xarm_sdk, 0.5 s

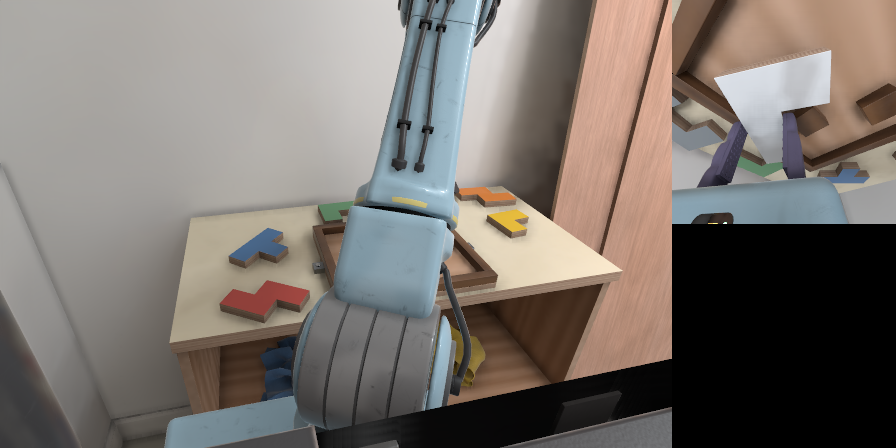R 544 -223 74, -1 -1 -100, -87 48 0, 43. Base. Camera -165 83 486, 85 -19 -49, -22 -98 0
arm.set_servo_cartesian([544.3, -222.8, 73.7, 179.9, -0.5, -119.0])
arm.set_gripper_position(503)
base.move(0.0, 0.0, 0.0)

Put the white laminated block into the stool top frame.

arm.set_servo_cartesian([562.8, -178.1, 66.3, 180.0, -0.2, -89.9])
arm.set_gripper_position(354)
